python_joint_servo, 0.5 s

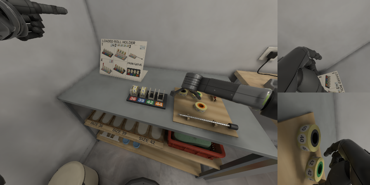R joints 104 27 -102 85 -139 82 -139, 662 -213 862, 12 -65 -75, 98 18 0, 49, tips 15 3 124, 15 91 125, 6 43 74, -10 40 66, -22 39 60. L joints 150 70 -89 132 47 -107 159, 442 360 1267, 100 -5 -8, -5 -100 5, 72, tips 15 12 123, 15 -105 124, 6 -44 75, -10 -40 66, -21 -39 60. Torso joints 180. Base. Camera 165 22 1267, 71 20 -67, 23 -97 -4
right.servo_j([1.818, 0.480, -1.783, 1.487, -2.422, 1.434, -2.427])
right.gripper.move(0.049)
right.move_thumb(0.015, 0.003, 0.124)
right.move_index(0.015, 0.091, 0.125)
right.move_middle(0.006, 0.043, 0.074)
right.move_ring(-0.010, 0.040, 0.066)
right.move_little(-0.022, 0.039, 0.060)
left.servo_j([2.619, 1.217, -1.560, 2.309, 0.817, -1.869, 2.781])
left.gripper.move(0.072)
left.move_thumb(0.015, 0.012, 0.123)
left.move_index(0.015, -0.105, 0.124)
left.move_middle(0.006, -0.044, 0.075)
left.move_ring(-0.010, -0.040, 0.066)
left.move_little(-0.021, -0.039, 0.060)
torso.move(0.180)
base.move(0.000, 0.000, 0.000)

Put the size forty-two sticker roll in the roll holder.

right.servo_j([1.792, 0.478, -1.797, 1.482, -2.443, 1.412, -2.411])
right.gripper.move(0.048)
right.move_thumb(0.015, 0.005, 0.124)
right.move_index(0.015, 0.089, 0.125)
right.move_little(-0.021, 0.039, 0.060)
left.move_index(0.015, -0.106, 0.124)
left.move_middle(0.006, -0.043, 0.075)
left.move_ring(-0.010, -0.040, 0.067)
